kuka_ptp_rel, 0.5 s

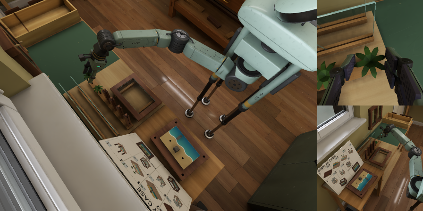R joints 77 94 -77 58 -92 69 -3, 794 -528 103, 54 -16 -83, -28 -96 0, 52. Torso joints 597. Base. Camera 878 69 894, -30 -27 -91, -76 64 7

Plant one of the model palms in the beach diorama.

PTP_REL {A1 14.20, A2 2.15, A3 1.42, A4 28.67, A5 -0.82, A6 2.35, A7 17.06}
GRIP(49.8)
